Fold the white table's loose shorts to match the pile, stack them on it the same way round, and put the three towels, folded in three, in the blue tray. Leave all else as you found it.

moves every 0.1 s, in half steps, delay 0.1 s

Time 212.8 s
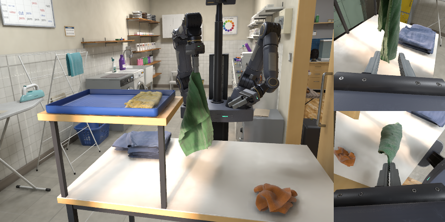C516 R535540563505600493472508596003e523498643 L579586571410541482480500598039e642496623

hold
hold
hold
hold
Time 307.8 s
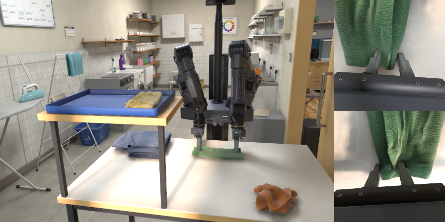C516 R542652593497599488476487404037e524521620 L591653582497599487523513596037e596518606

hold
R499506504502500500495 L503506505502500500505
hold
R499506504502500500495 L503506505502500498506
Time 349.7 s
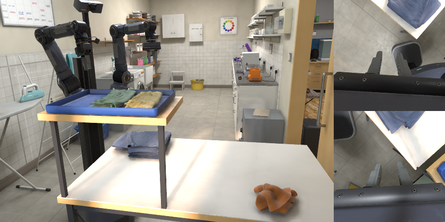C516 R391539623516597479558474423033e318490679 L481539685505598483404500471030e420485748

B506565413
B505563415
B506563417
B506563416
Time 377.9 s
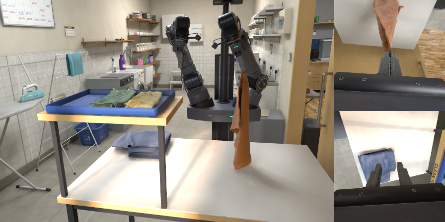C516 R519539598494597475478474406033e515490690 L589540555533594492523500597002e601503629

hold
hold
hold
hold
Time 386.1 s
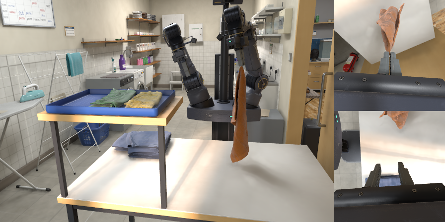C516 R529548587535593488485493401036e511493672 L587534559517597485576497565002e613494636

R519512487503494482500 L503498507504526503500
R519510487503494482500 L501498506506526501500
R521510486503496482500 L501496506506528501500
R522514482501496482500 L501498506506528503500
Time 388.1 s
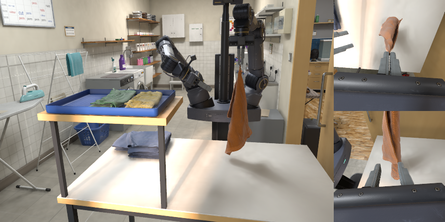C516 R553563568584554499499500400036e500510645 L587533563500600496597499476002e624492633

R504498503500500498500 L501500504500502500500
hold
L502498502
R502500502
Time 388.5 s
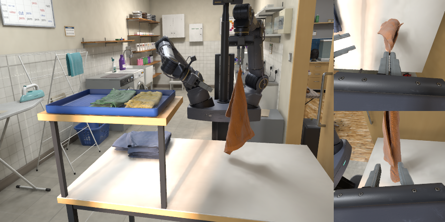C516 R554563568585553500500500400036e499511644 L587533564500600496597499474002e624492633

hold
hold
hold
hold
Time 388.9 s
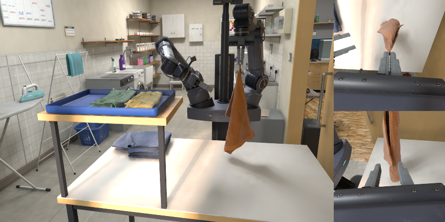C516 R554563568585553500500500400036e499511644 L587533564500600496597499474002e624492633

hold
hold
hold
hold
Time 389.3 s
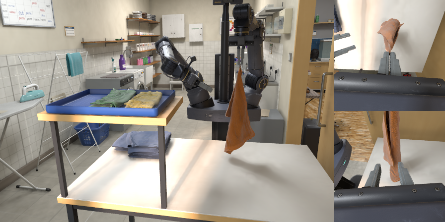C516 R554563568585553500500500400036e499511644 L587533564500600496597499474002e624492633

hold
hold
hold
hold
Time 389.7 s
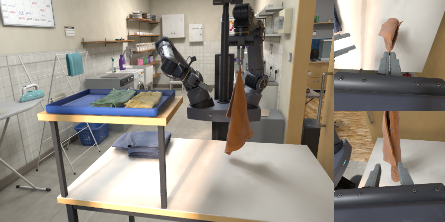C516 R554563568585553500500500400036e499511644 L587533564500600496597499474002e624492633

hold
hold
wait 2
R503500505500498500500 L503500505500502500500
R505502507500496500500 L502500509500506500500
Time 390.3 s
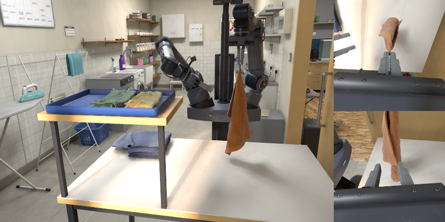C516 R554563568585553500500500400036e499511644 L587533564500600496597499474002e624492633

R508504510500492500500 L499498514500510502500
R510506510500488500500 L499498518500512502500
R510508512500488502500 L501498518500512500500
R510508512500488502500 L501498518500512500500
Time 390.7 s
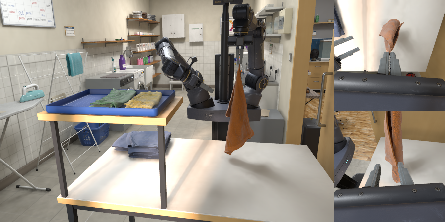C516 R555564570585553506507500400036e499512642 L586533566499600497594500467002e626491635

R510508514500488500500 L499498518500512500500
R510508512500488500500 L499498518500512500500
R508508512498488500500 L498498520500512500500
R508508512498488500500 L500498520500512500500e518498499
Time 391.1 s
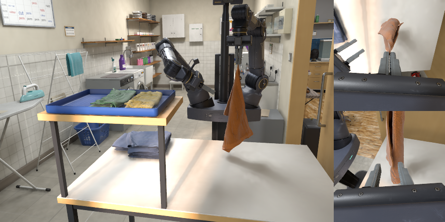C516 R556566572584553513515500401036e500514640 L586533570499600497591500459002e628490637

R508508514500488500500 L501500518500514500500e523500494
R510508512500488500500 L501498518500512500500e524500492
R510508512500488500500 L499498518500512500500e522498492
R510508514500488500500 L499498518500512500500e522498492
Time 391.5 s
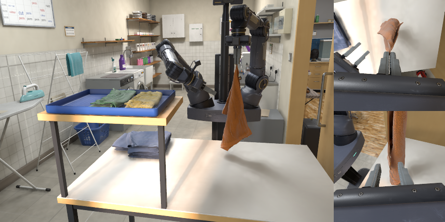C516 R558568574582553520524500403036e500515638 L585533573499600497587500451002e632489637

R510508514500488500500 L499498518500512500500e520500492
R510508514500488500500 L498500520500514500500e520502492
R508506512500488500500 L500498520500514500500e520502492
R508508512500488500500 L500498520500512500500e520502492
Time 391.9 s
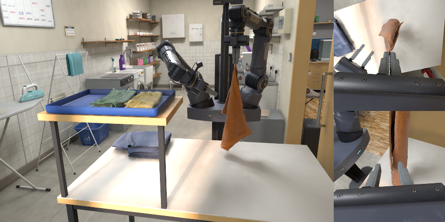C516 R560570577580553527532500405036e501517635 L584533577498600497582500443002e637489636

R508508512500488500500 L499498518502512500500e518504489
R508508512500490500497 L499498518500512500500e516504489
R506506509500492500500 L499500514500510500500e514502492
R504504509500494500500 L500498512500506500500e509502494
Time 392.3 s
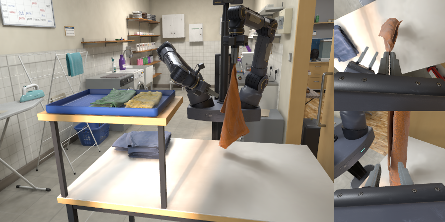C516 R561572579578553534540500408036e502518633 L584533580498600497577500436002e642490634

R503500507500496500500
hold
hold
hold
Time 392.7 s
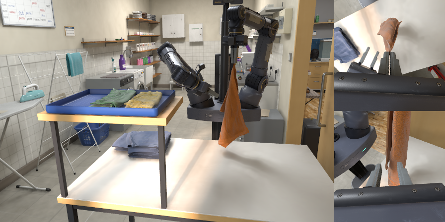C516 R561572579577553536542500409033e502519632 L584533581498600497576500435002e643490634

hold
hold
hold
hold
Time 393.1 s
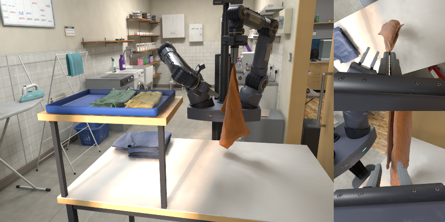C516 R561573579577553536542500409033e502519632 L584533581498600497576500435002e643490634

hold
hold
hold
hold
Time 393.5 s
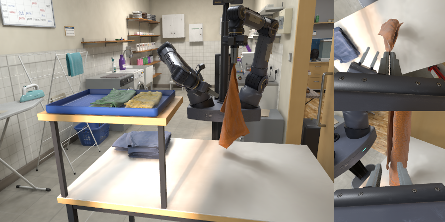C516 R561573579577553536542500409033e502519632 L584533581498600497576500435002e643490634

hold
hold
hold
hold
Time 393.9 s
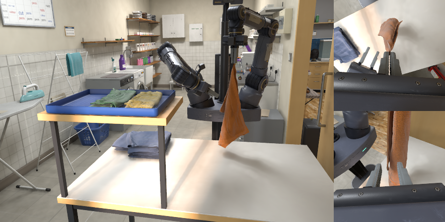C516 R561573579577553536542500409033e502519632 L584533581498600497576500435002e643490634

hold
hold
hold
hold
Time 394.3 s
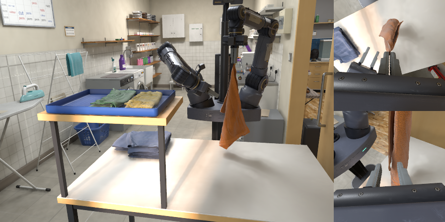C516 R561573579577553536542500409033e502519632 L584533581498600497576500435002e643490634

hold
hold
hold
hold
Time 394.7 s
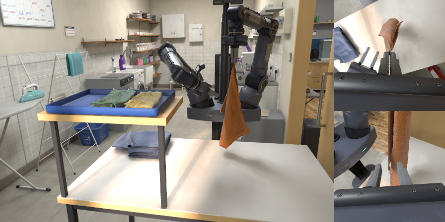C516 R561573579577553536542500409033e502519632 L584533581498600497576500435002e643490634

hold
hold
hold
hold
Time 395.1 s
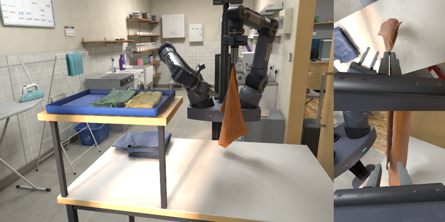C516 R561573579577553536542500409033e502519632 L584533581498600497576500435002e643490634

hold
hold
hold
hold
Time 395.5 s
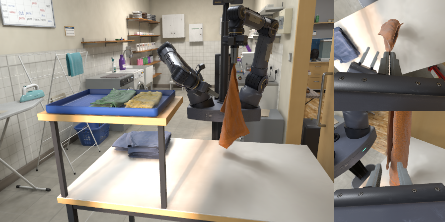C516 R561573579577553536542500409033e502519632 L584533581498600497576500435002e643490634

hold
R505500505500502502500
R511500508500504502496
R516498513500506500500
R519498516500506500495
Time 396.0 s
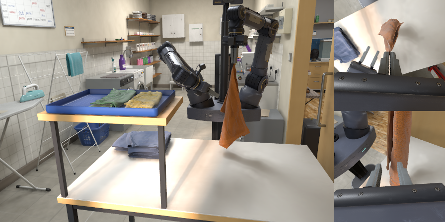C516 R562573580577553535541500409033e502518633 L584533581498600498576500435002e643490634

R521498518500508500495
R525498519500508500497
R525500517500506500500
R527502517500504500500
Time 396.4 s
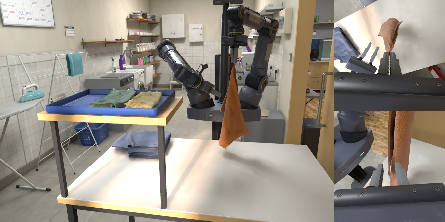C516 R566573583579553531536500407025e502515637 L584533581498600498576500435002e643490634

R527502517
R525504517
R524508515
R520514512
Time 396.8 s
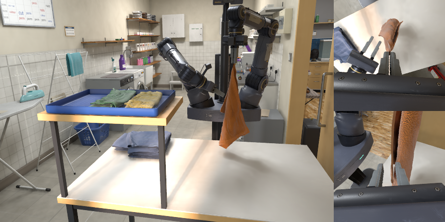C516 R572574587580553529534501406025e502513639 L584533581498600497576500435002e643490634

R516520511
R511524508
R507528507
R503530505
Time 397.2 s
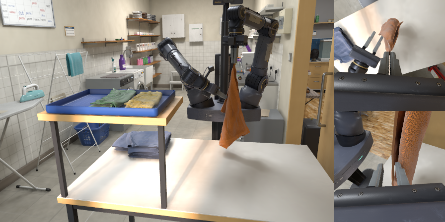C516 R575578589580553529534500406025e503513638 L584533581498600497576500435002e643490634

R501528506
R501528506
R501528504
R501528504
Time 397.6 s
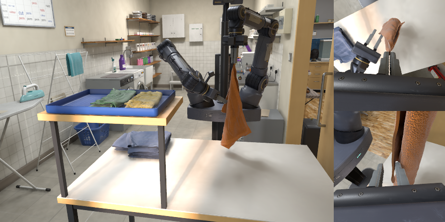C516 R575584589580553529534501406025e502516636 L584533581498600497576500435002e643490634

R501526504
R501528504
R502528502
R502526502
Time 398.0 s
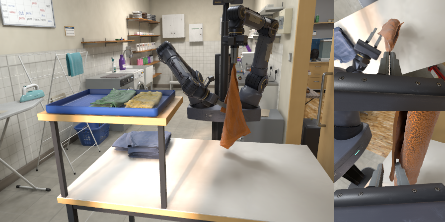C516 R575590590580553529534501406025e501518634 L584533581498600497576500435002e643490634

R501518504
R499512504
R500506502
hold
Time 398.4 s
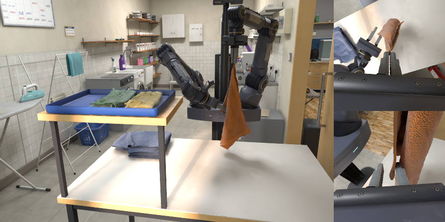C516 R575595590580553529534501406025e500521632 L584533581498600497576500435002e643490634

hold
hold
hold
hold
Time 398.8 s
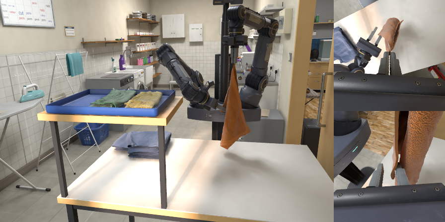C516 R575595590580553529534501406025e500521632 L584533581498600497576500435002e643490634

hold
hold
hold
hold
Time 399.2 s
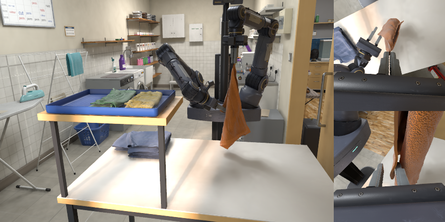C516 R575595590580553529534501406025e500521632 L584533581498600497576500435002e643490634

hold
hold
R502498502498500500495
hold
R502498502500500500500
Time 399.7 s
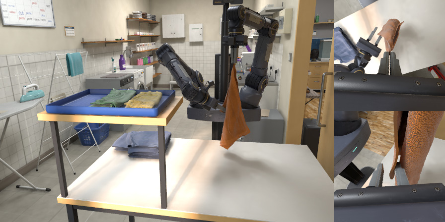C516 R575595590580553529534500406025e500521632 L584533581498600497576500435002e643490634

hold
hold
R500500502500500500495
hold
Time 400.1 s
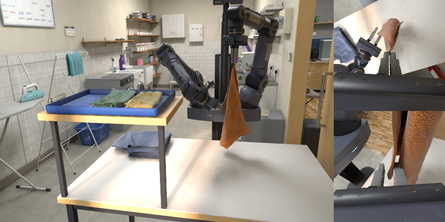C516 R575595590580553529534500406020e500521632 L584533581498600497576500435002e643490634

R502500502500500500495
R502498500
R502498500500500500497
R502498500
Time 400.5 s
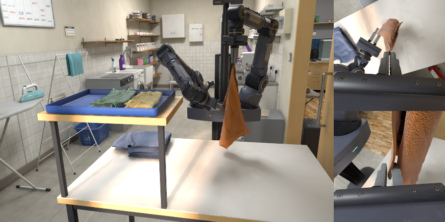C516 R575595590580553529534500406010e500521632 L584533581498600497576500435002e643490634

R502500500500500500497
R502500498
hold
R502498500
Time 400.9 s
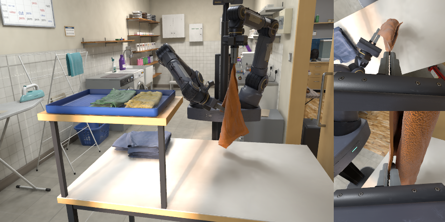C516 R576595590580553529534500406003e500521632 L584533581498600497576500435002e643490634

R502498500
R502498500500500500505
hold
hold
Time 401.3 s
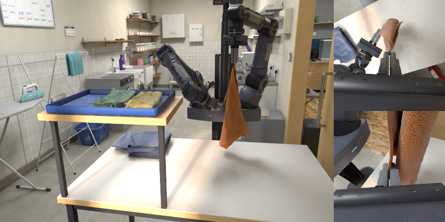C516 R576595589580553529534500406003e501521631 L584533581498600497576500435002e643490634

hold
hold
hold
hold
hold
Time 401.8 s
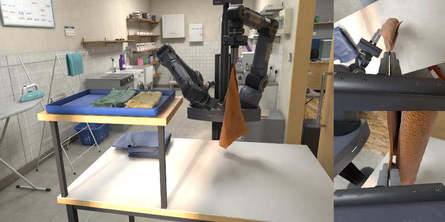C516 R576595589580553529534500406003e500521631 L584533581498600497576500435002e643490634

hold
hold
hold
hold
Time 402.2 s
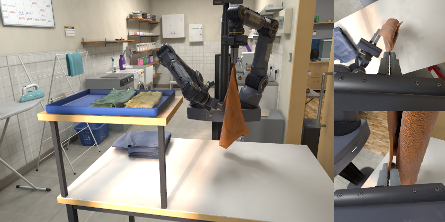C516 R576595589580553529534500406003e500521631 L584533581498600497576500435002e643490634

R498496500498502502500 L502500500500498502500
R493494497497502504500 L503500496500494502500
R489492496499504506500e507486507 L503500494500488502500
R485492495499506508500e508482512 L504500491502484500500
R479490492496508509500 L505500487502478502500
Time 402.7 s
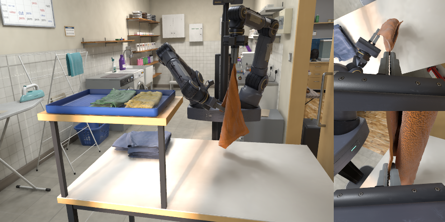C516 R574594588579555527533500405003e501520632 L584533580497600497579501438002e643490633

R474488489496508511500 L505502485502474502500
R470484486496510511500 L505502483502470502500
R470484486495510513500 L506502481501466504500
R470484486495510513500 L506502479501466504500
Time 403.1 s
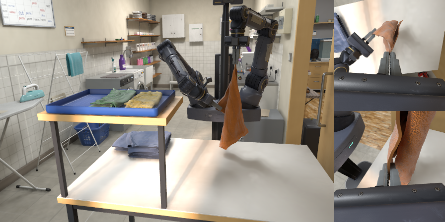C516 R569592586576562521527500404003e502515637 L585534576496600498589502454002e642491632

R472482487495510513500 L506502479502466502500
R472482487495512513500 L504502478502466502500
R472482485495512513500 L504502480501466504500
R472482485495510513500 L506504481501466504500
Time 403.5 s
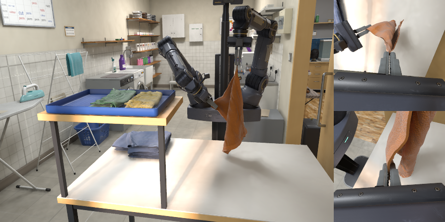C516 R562588582571569513519499402003e503510641 L586535571494600498597505478002e640491630

R472480485495510513500 L506504479501466504500
R475480483495510513500 L506504479504468503500
R477480483495512513500 L506504481504468503500
R477480483495512513500 L506504481501468504500
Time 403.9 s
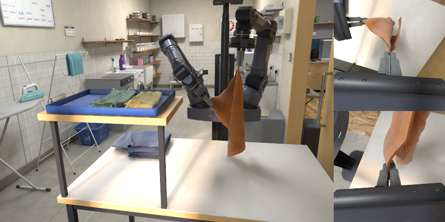C516 R556585578565576505512497401003e505507645 L587536567492600498600508502002e639492628

R474478485495510515500 L506502479501466504500
R477478483495510513500 L506504479502466502500
R479480484495512513500 L506506479502466502500
R479478482495512513500 L504506480501466504500
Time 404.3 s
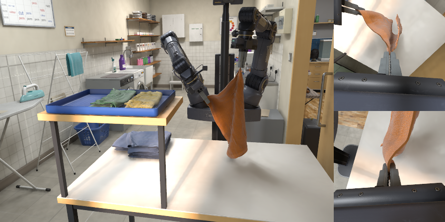C516 R551580574557582498504494400003e507503648 L588537562490599498596510527002e638493626

R479476482495510515500 L506506481501466504500
R481478482495510513500 L506506481502468502500
R483478483495510513500 L506506479502468502500
R481476482495510515500 L504506478501468504500
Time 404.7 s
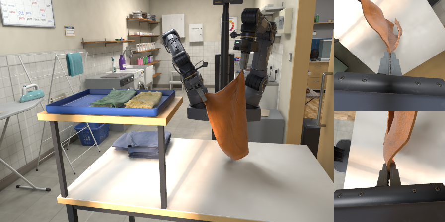C516 R547576570548587491497491400003e509501650 L589539557489599496586512549002e637494624

R483476483497510516500 L506508481503468505500
R483476483499508518500 L506508481502472509500
R483478481499508518500 L506508479502478511500
R486476479497508518500 L506508479504480513500e500504492
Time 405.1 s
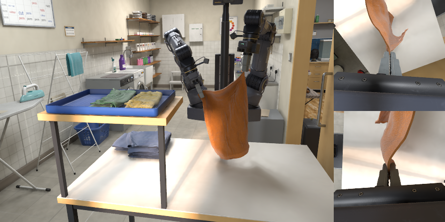C516 R543571566537592486492488401003e513499650 L589541552486599495572514568002e636495622

R485476481497508518500 L504508478503482515500
R485476481499508518500 L504508480501482514500
R488474479499510518500 L506508481502480513500
R490474480497510518500 L506508481504480513500
